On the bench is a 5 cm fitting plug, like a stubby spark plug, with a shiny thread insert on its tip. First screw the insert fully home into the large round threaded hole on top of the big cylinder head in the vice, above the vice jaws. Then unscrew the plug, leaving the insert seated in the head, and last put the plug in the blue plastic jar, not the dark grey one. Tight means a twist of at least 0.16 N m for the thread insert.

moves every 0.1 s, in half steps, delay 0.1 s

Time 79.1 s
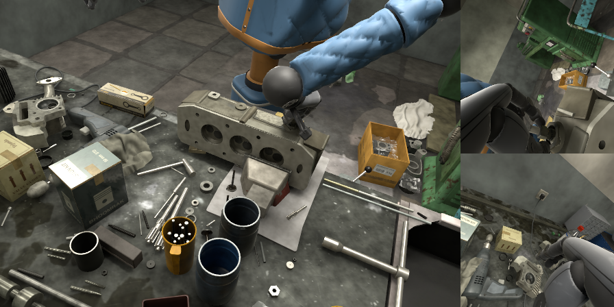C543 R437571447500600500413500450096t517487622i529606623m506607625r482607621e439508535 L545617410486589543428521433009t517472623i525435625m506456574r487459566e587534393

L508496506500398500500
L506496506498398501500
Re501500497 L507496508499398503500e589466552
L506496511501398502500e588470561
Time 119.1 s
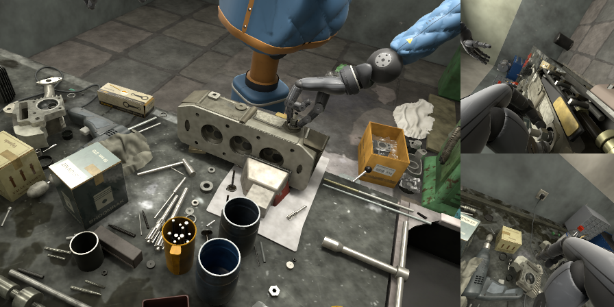C543 R438571447500600500413500450096t517487622i529606623m506607625r482607621e439507535 L547618410464589473586521453006t516472623i525442624m506456573r487460565e633524426

Lt506463483i497533480m500500497r500500497
Lt506462483m500500497r500500497
Lt506463483m500500497r500500497
Lm500500497
Lm500500497r500499497
L500496500m500500497
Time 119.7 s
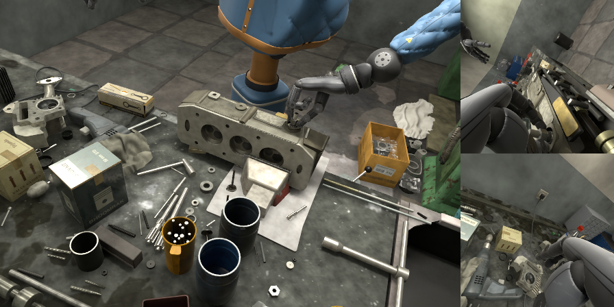C543 R437571447500600500413500450096t517487622i529606623m506607625r482607621e439507535 L547618410465590473586520454005t515471623i524443624m506456567r487460559e633524426

Lm500500497
hold
Lm500499498r500499499
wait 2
L500496500498504501500
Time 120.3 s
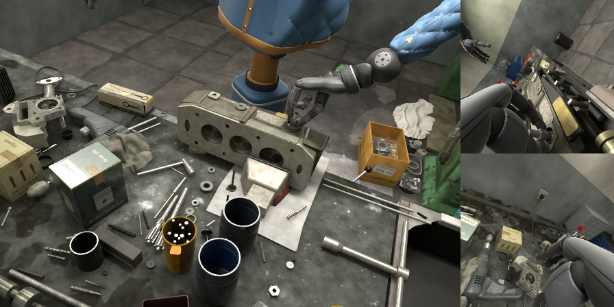C543 R437571447500600500413500450096t517487622i529606623m506607625r482607621e439507535 L547618410465590473586520454005t516471623i524443624m506455563r487458557e633524426

L500496500498508501500
L500496500501516502500
L500496500501526502500
L499496498501538502500
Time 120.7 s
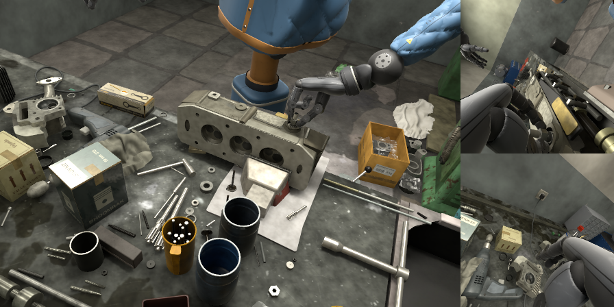C543 R438571447500600500413500450096t517487622i529606623m506607625r482607621e439507535 L547618410463590476582520447005t516471623i524443624m506455563r486458557e632523424

L499498496501546502500e468498460
L499498496501556502500
L497498497499566503500r500499500
L496500495501570502500t504467484i497535479
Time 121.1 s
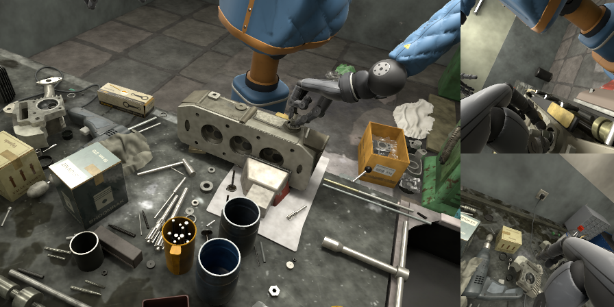C543 R438571447500600500413500450096t517487622i529606623m506607625r482607621e439508535 L547618410456590491558520421002t518467622i525442625m506455563r486458557e625521416

L497498499500544500500t503468485i497535480
L499496503500494500500i497533480
hold
hold
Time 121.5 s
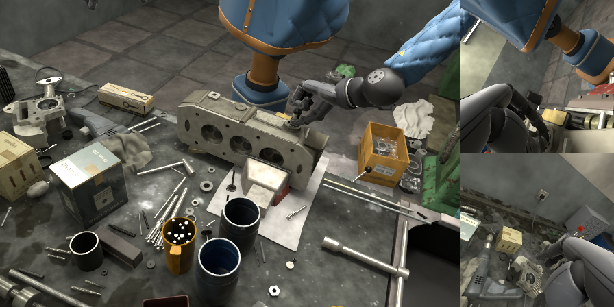C543 R438571447500600500413500450096t517487622i529606623m506607625r482607621e439508535 L548618411456590499544521412000t515464621i524447623m506455563r486457557e620522411

Lt508470485i498528482
hold
L499498503500500500500
hold
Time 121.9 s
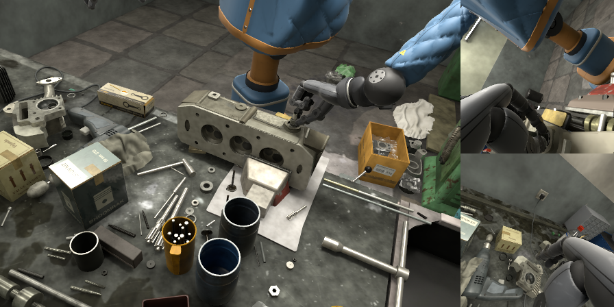C543 R438571447500600500413500450096t517487622i529606623m506607625r482607621e439508535 L548618411456590500544521413000t515464621i524447623m506455563r486457557e620522411

L494496502t508468485i498528483
Lt505472487i498524484
hold
Lt505473487i498525483
Lt503482492i499515491m500500503r500501502
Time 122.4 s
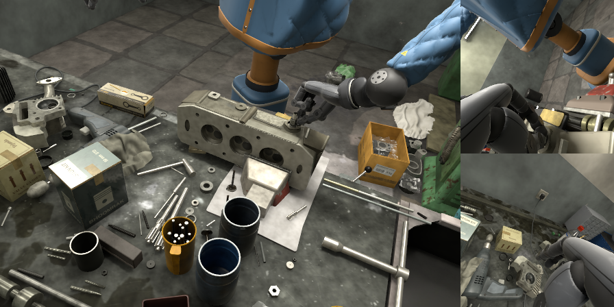C543 R438571447500600500413500450096t517487622i529606623m506607625r482607621e439508535 L550619410457590500544521413000t516460621i524453621m506455563r486457557e621521411

Lt501501500i500495501m500500506r500503506
Lt500514502i502480504m500501510r500501507
Lt500515502i502478504m500501508r500502507
Li502476505m500500506r500501505
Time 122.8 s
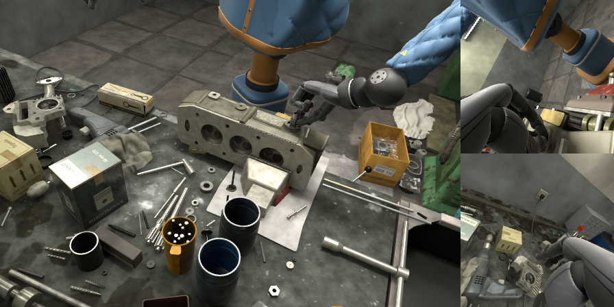C543 R437571447500600500413500450096t517487622i529606623m506607625r482607621e439508535 L549619410457590500544521413000t516466622i524451620m506456571r487459562e621521411

Lt501509502i502476506m500500503
Lt501502501i501492502
Li500501500
Li499505499
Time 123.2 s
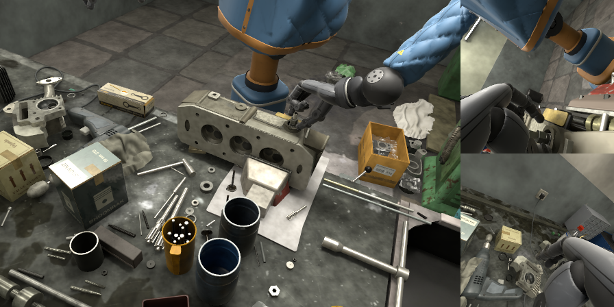C543 R437571447500600500413500451096t517487622i529606623m506607625r482607621e439508535 L548618411456590500544521412018t516476624i526428626m506456575r487460566e620522411

R503496503 Lt500499500
L496496501498492501500t500499500
L489494499497484503500t500499500i500502500
L492494501497474503500
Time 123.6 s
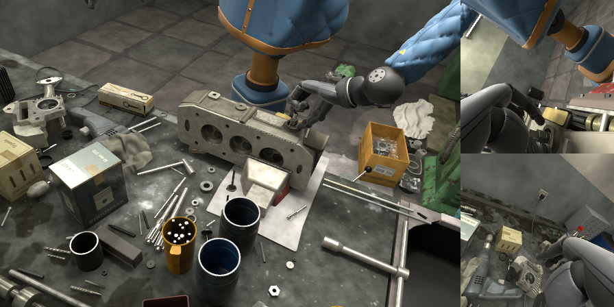C543 R437571447500600500413500450096t517487622i529606623m506607625r482607621e439507535 L547618410456590497547520414014t517475624i525432625m506456575r487460566e621521411

L495496504498466501500
L497496503498460501500
L497496503498456501500
L495496504498456501500
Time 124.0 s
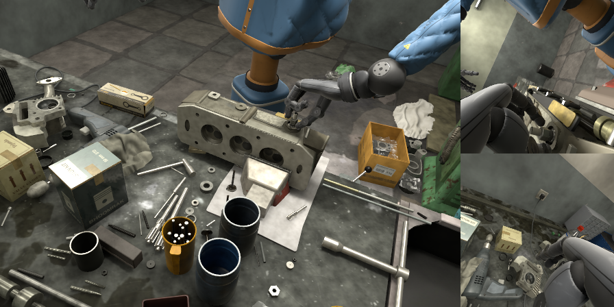C543 R437571447500600500413500450096t517487622i529606623m506607625r482607621e439507535 L546618410458589484569520430013t517475624i525434625m506456575r487460566e625520416

L495496504498462501500
L497496503501472502500
L499496503501480502500
hold
